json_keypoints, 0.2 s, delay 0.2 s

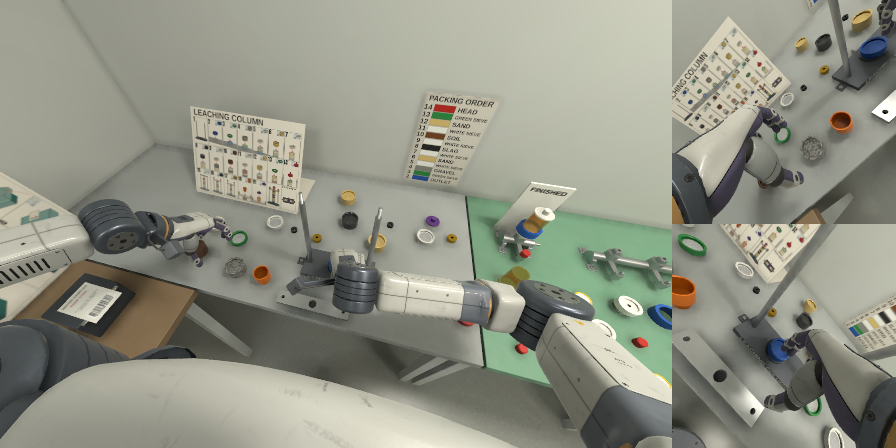R 390 81 85, 1 1 -100, 95 32 2, 76, tips 15 1 124, 24 93 125, 6 93 125, -10 40 64, -21 39 59. L 365 407 138, -1 0 -100, -98 22 1, 76, tips 15 -1 124, 24 -92 125, 6 -92 125, -10 -40 66, -21 -39 60. Base. Head 15 51. Camera 123 20 649, 61 16 -78, 26 -97 0
{"right": {"points": [388.6, 80.1, 204.7, 344.6, 65.6, 84.0, 435.8, 96.2, 85.4], "thumb": [15.3, 1.4, 124.5], "index": [23.8, 92.6, 125.5], "middle": [5.8, 92.6, 125.4], "ring": [-9.9, 40.0, 64.2], "little": [-21.4, 38.9, 59.0]}, "left": {"points": [366.1, 406.7, 258.4, 318.4, 417.0, 138.7, 411.9, 396.1, 138.0], "thumb": [15.0, -1.1, 124.3], "index": [23.6, -91.9, 125.0], "middle": [5.9, -91.8, 125.3], "ring": [-9.9, -40.2, 66.2], "little": [-21.3, -39.2, 60.0]}, "base": [0.0, 0.0, 0.000], "head": [0.258, 0.893]}

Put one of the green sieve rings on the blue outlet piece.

{"right": {"points": [368.8, -9.7, 185.8, 322.3, -21.2, 65.7, 416.3, 0.9, 66.0], "thumb": [15.5, 1.3, 124.4], "index": [23.7, 92.8, 125.5], "middle": [5.8, 92.4, 125.4], "ring": [-9.9, 40.0, 66.2], "little": [-21.4, 38.9, 59.5]}, "left": {"points": [375.6, 393.6, 194.6, 328.8, 403.4, 74.5, 422.5, 384.2, 74.6], "thumb": [15.2, -1.0, 124.0], "index": [23.7, -92.1, 124.9], "middle": [5.8, -92.0, 125.3], "ring": [-10.0, -40.3, 66.2], "little": [-21.0, -39.2, 60.3]}, "base": [0.0, -0.2, 0.000]}
